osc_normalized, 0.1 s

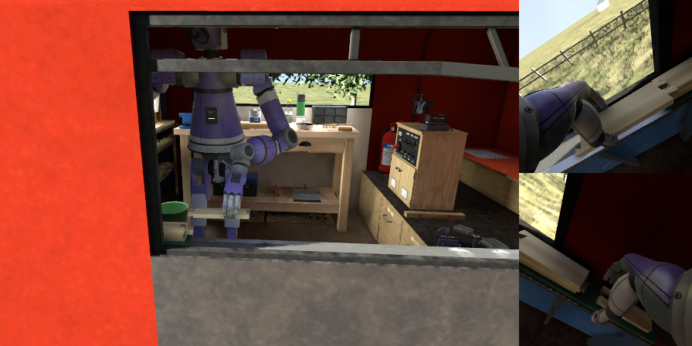R 402 -263 835, 0 0 -100, 100 -1 0, 69, tips 15 5 125, 21 89 126, 4 89 125, -13 89 122. L 404 128 828, 0 -11 -99, -100 2 0, 50, tips 15 -14 124, 21 -79 125, 4 -79 125, -13 -78 122. Base. Camera 1513 306 1293, -96 -6 -28, -6 100 1

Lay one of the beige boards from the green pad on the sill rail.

[0.000, 0.000, 0.000, 0.000, 0.000, 0.000, -0.43, 0.000, 0.000, 0.000, 0.000, 0.000, 0.000, 0.000, 0.000, 0.000, 0.000, 0.000, 0.000, 0.000, 0.000, 0.000, 0.000, 0.000, 0.000, 0.27, 0.000, 0.000, 0.000, 0.000, 0.000, 0.000, 0.000, 0.000, 0.000, 0.000, 0.000, 0.000, -0.005, 0.075, 0.001]
